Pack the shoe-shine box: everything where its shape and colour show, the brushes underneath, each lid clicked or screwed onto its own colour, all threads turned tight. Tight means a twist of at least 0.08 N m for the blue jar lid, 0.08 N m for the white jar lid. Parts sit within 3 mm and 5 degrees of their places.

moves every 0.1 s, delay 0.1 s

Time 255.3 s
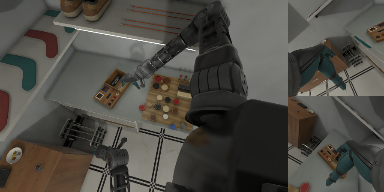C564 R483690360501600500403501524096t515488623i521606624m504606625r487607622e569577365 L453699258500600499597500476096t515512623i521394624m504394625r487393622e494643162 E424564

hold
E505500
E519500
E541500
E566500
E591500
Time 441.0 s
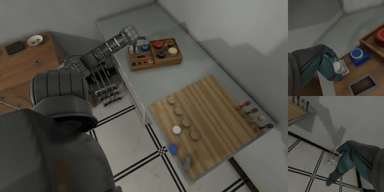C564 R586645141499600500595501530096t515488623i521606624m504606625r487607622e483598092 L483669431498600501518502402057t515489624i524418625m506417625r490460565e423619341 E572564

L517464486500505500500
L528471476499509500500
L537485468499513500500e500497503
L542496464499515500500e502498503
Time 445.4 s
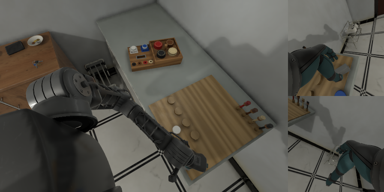C564 R586645141499600500595501530096t515488623i521606624m504606625r487607622e483598092 L554667246500600500403500524056t515489624i524418625m506417625r490460566e470643316 E572564

L487492502499487500500t500495500i500505500m500506500e492504495
L483497503500484500500t500496500i500505500m500504500
L481500504500483500500t500497500i500505500m500502500
L481500504500483500500t500496500i500502500
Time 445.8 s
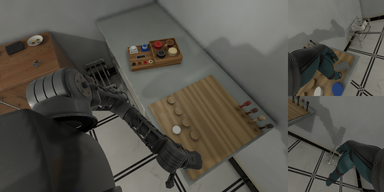C564 R586645141499600500595501530096t515488623i521606624m504606625r487607622e483598092 L548664247501600500400501505041t515481624i524425625m506426625r490460566e466644314 E572564

L481500504500482501500t500498500i500502500
L481500504500482501500t500494499i500504500m500503500r500500499
L481500503500482500500t500501500i500501500m500501500r500500501
L481501503501483500500t500501500
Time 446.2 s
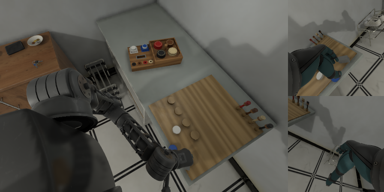C564 R586645141499600500595501530096t515488623i521606624m504606625r487607622e483598092 L540664249500600499402500478033t515476624i524429625m506428625r490460565e459647309 E572564

L482503504501484500500m500499500r500500501
L484505504500485500500
L488510502500489501500e491501496
L494514501500494501500
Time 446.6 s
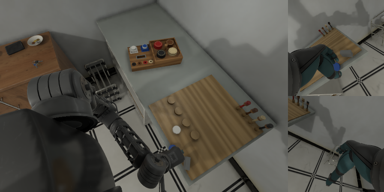C564 R586645141499600500595501530096t515488623i521606624m504606625r487607622e483598092 L532665251501600500410500456036t515479624i524428625m506428625r490460567e453648304 E572564

L498511501
hold
hold
hold
hold
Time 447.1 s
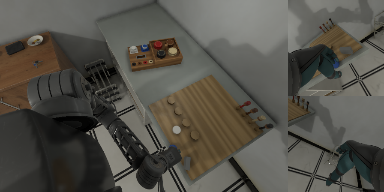C564 R586645141499600500595501530096t515488623i521606624m504606625r487607622e483598092 L531669251500600500411500454036t515479624i524428625m506428625r490460567e451648304 E572564

hold
L496496495
L491493488
L485495482
L482500480
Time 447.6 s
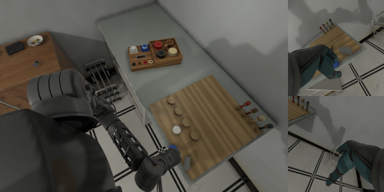C564 R586645141499600500595501530096t515488623i521606624m504606625r487607622e483598092 L529667248500600500411500454036t515479624i524428625m506428625r490460567e451648303 E572564

L486506485
L492510492
L497507497
hold
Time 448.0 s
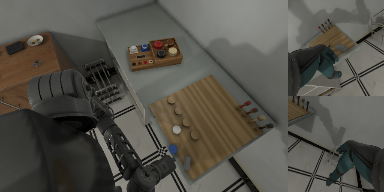C564 R586645141499600500595501530096t515488623i521606624m504606625r487607622e483598092 L524669242500600500411500454036t515479624i524428625m506428625r490460567e448649300 E572564

hold
hold
L497496496
L493492491e495502489
L488494485e487502481
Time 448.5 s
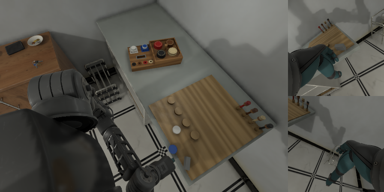C564 R586645141499600500595501530096t515488623i521606624m504606625r487607622e483598092 L523669241500600500411500454036t515479624i524428625m506428625r490460567e448649299 E572564

L486499482e487501482
L489505486e491500490
L494508492
L498507498
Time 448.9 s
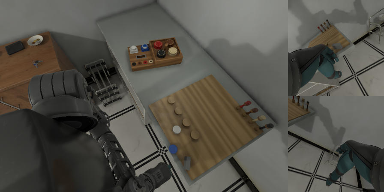C564 R586645141499600500595501530096t515488623i521606624m504606625r487607622e484598092 L518669235500600500411500454036t515479624i524428625m506428625r490460567e443649292 E572564

hold
hold
hold
L500496499500505499500
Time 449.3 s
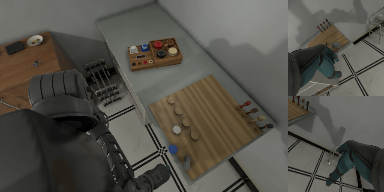C564 R586645141499600500595501530096t515488623i521606624m504606625r487607622e483598092 L518670234500600500411500454036t515479624i524428625m506428625r490460567e442649292 E572564

L499493499501510499500
L499494499501514500500
L499497499500517500500
L499499499500519500500
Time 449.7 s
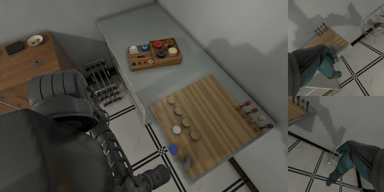C564 R586645141499600500595501530096t515488623i521606624m504606625r487607622e483598092 L517668234500600501406501465036t515479624i524428625m506428625r490460567e443649296 E572564

L499500500500519500500
L499500499500519500500e507495525
L499500499500520500500
L499500499500520500500
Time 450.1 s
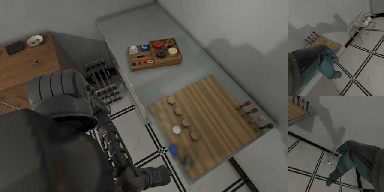C564 R586645141499600500595501530096t515488623i521606624m504606625r487607622e483598092 L517668234501600501400501493036t515479624i524428625m506428625r490460567e445647306 E572564

L499500499499519500500
L499500499499519500500
L499500499500519500500
L499500499500519500500
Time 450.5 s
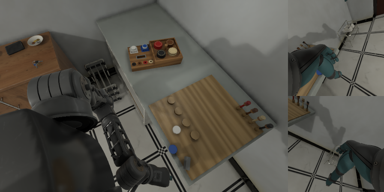C564 R586645141499600500595501530096t515488623i521606624m504606625r487607622e483598092 L516668233501600500402501522036t515479624i524428625m506428625r490460567e448645315 E572564

L499500499500519500500
L499500499500519500500
L499500499500519500500
L499500499500519501500
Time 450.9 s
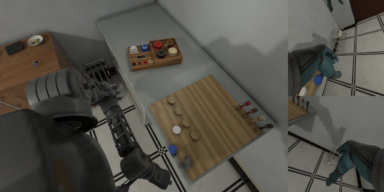C564 R586645141499600500595501530096t515488623i521606624m504606625r487607622e483598092 L516668233501600500412501548036t515479624i524428625m506428625r490460567e453641323 E572564

L499500499500519501500e518490517
L499500499500519500500
L499500499500519500500
L498500498500519500500
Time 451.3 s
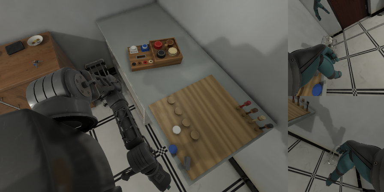C564 R586645141499600500595501530096t515488623i521606624m504606625r487607622e483598092 L515668232501600500430500571036t515479624i524428625m506428625r490460567e460637330 E572564

L498500498500519500500
L499500499500519500500
L499500499500520501500
L499500499500520501500
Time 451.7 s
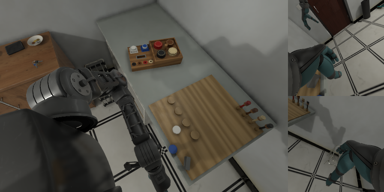C564 R586645141499600500595501530096t515488623i521606624m504606625r487607622e483598092 L515668232501600501453500588036t515479624i524428625m506428625r490460567e467633334 E572564

L499500499500519500500
L499500499500519500500
L499500499500519500500
L499500499500519500500
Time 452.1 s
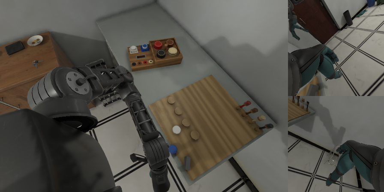C564 R586645141499600500595501530096t515488623i521606624m504606625r487607622e483598092 L514668231501600500480500598036t515479624i524428625m506428625r490460567e475629336 E572564

L499500498500519500500
L499500499500519501500
L499500499500519501500
L499500499500519500500
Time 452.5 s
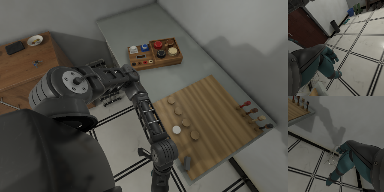C564 R586645141499600500595501530096t515488623i521606624m504606625r487607622e483598092 L514668231500600500512500599036t515479624i524428625m506428625r490460567e484626335 E572564

L499500499500519500500
L499500498500519500500
L499500498500519500500
L499500499500519500500
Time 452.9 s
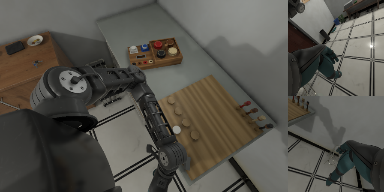C564 R586645141499600500595501530096t515488623i521606624m504606625r487607622e483598092 L513668230500600500536500593036t515479624i524428625m506428625r490460567e489625333 E572564

L499500499500519500500
L498500499501519500500
L499500499501519500500
L499500499500519500500
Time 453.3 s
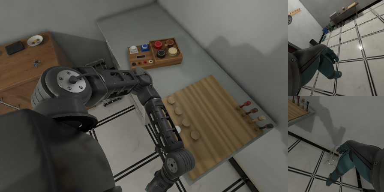C564 R586645141499600500595501530096t515488623i521606624m504606625r487607622e483598092 L513668230501600500564499577036t515479624i524428625m506428625r490460567e498623327 E572564

L499500499500519500500
L499500499500518500500
L499501498500517500500
L499504499500513500500
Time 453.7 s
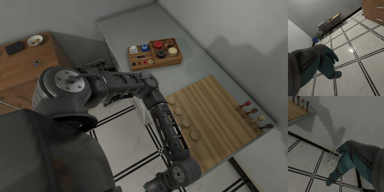C564 R586645141499600500595501530096t515488623i521606624m504606625r487607622e483598092 L512668229501600500581500559036t515479624i524428625m506428625r490460567e502622323 E572564

L499507500501508500500
L499506500501504500500
L500502500500501500500
hold
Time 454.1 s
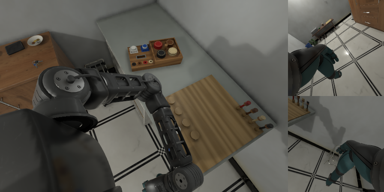C564 R586645141499600500595501530096t515488623i521606624m504606625r487607622e483598092 L512670229500600500588499547036t515479624i524428625m506428625r490460567e505622320 E572564

L500500500
L500498500
L502488500500497500500
L505478502500493500500
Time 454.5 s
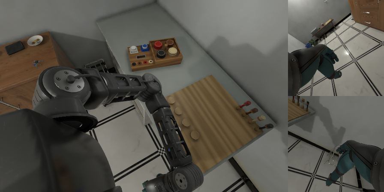C564 R586645141499600500595501530096t515488623i521606624m504606625r487607622e483598092 L512670229500600500588500547036t515479624i524428625m506428625r490460567e505622320 E572564

L508478504500487500500
L510483504500483500500
L511490504500481500500
L511494505500481500500
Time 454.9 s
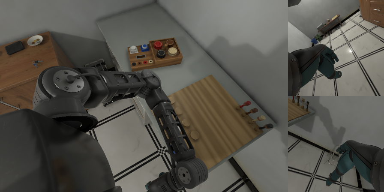C564 R586645141499600500595501530096t515488623i521606624m504606625r487607622e483598092 L515662230501600500579499562036t515479624i524428625m506428625r490460567e504620324 E572564

L512497505500481500500
L512499505500481500500
L512500504499481500500
L511501505499481500500
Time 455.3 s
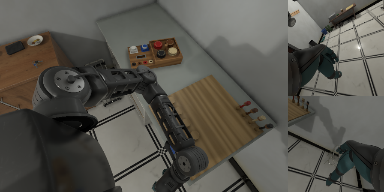C564 R586645141499600500595501530096t515488623i521606624m504606625r487607622e483598092 L520660232501600501558499581036t515479624i524428625m506428625r490460567e499620330 E572564

L512500505500480500500
L512500505500480500500
L512500505500481500500
L511500505500481500500
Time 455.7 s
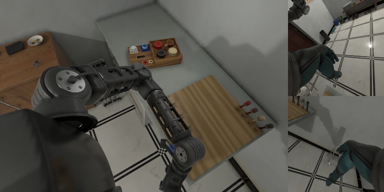C564 R586645141499600500595501530096t515488623i521606624m504606625r487607622e483598092 L525660234500600500532500595036t515479624i524428625m506428625r490460567e494621334 E572564

L511500505500481500500
L512500504500481500500
L512500505500481500500
L512500504500481499500
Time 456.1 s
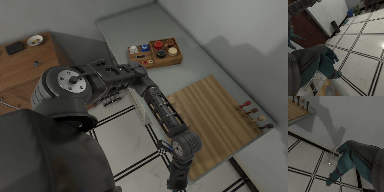C564 R586645141499600500595501530096t515488623i521606624m504606625r487607622e483598092 L530660236500600500504500600036t515479624i524428625m506428625r490460567e490621337 E572564

L512500505500480499500
L512500505500480500500
L511500505499481500500
L512499504499481500500
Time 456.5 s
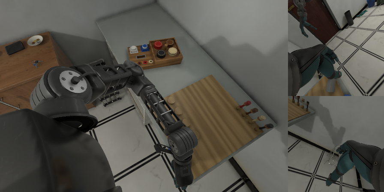C564 R586645141499600500595501530096t515488623i521606624m504606625r487607622e483598092 L535660238500600501475499597036t515479624i524428625m506428625r490460567e485623338 E572564

L512500505500481500500
L511500505500481500500
L511500504500481499500
L512500504500481499500
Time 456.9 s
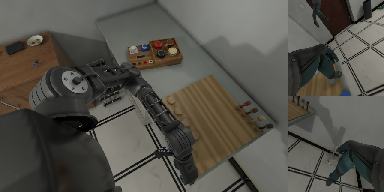C564 R586645141499600500595501530096t515488623i521606624m504606625r487607622e483598092 L540660241500600500449500586036t515479624i524428625m506428625r490460567e482625337 E572564

L512500505500481500500
L512500505500480500500e499506493
L511500505500480500500
L511500505500481500500
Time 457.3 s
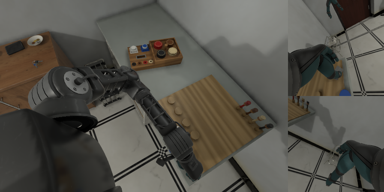C564 R586645141499600500595501530096t515488623i521606624m504606625r487607622e483598092 L545660243500600500426500567036t515479624i524428625m506428625r490460567e480628335 E572564

L512501504500481500500
L512503504501481500500
L511505504501482500500
L510509504500483500500
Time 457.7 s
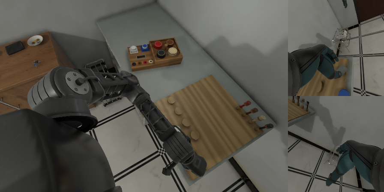C564 R586645141499600500595501530096t515488623i521606624m504606625r487607622e483598092 L550660244500600500410500544036t515479624i524428625m506428625r490460567e480632330 E572564

L507514503500488500500
L504517502500493500500
L502511501500497499500
hold
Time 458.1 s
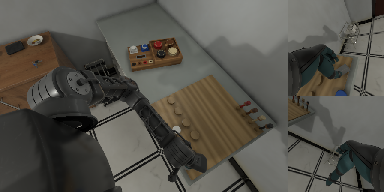C564 R586645141499600500595501530096t515488623i521606624m504606625r487607622e483598092 L554666246500600500404500526036t515479624i524428625m506428625r490460567e479635326 E572564

L500500500500500500500
L500500500
L500502500t500499500i500501500
L501510501500499501500t500493499i500503500m500502500r500500499
L502520501501498502500t500499500i500501500m501500500
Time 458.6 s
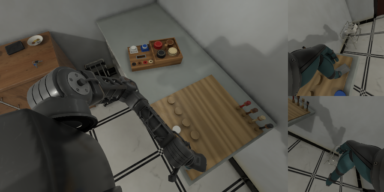C564 R586645141499600500595501530096t515488623i521606624m504606625r487607622e483598092 L554667246500600500403500526036t515479624i524428625m506428625r490460567e478636326 E572564

L501521500t501493498i499504499m500503499r500500499
L501517500t500502500i499500500m500501500
L500510501i500500501
Li501499501r500500501
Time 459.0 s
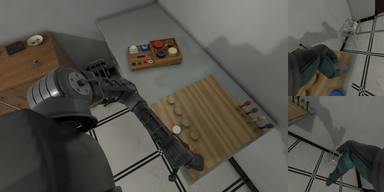C564 R586645141499600500595501530096t515488623i521606624m504606625r487607622e483598092 L554675246499600501403498524028t515473623i523431625m506430624r490460566e477637324 E572564

hold
hold
Lt500496500i500507499m500504500
hold
Li500507499m500504500
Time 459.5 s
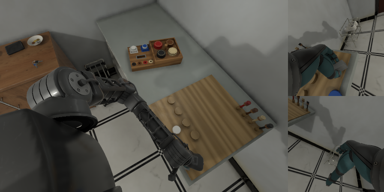C564 R586645141499600500595501530096t515488623i521606624m504606625r487607622e483598092 L554676246499600501403498524030t515476624i524431626m506431625r490460566e476637324 E572564

Lt500497500i500505500m500504500
Lt500497500i500504500m500504500
Li500504500m500504500
Lt500502500i500501500m500504500
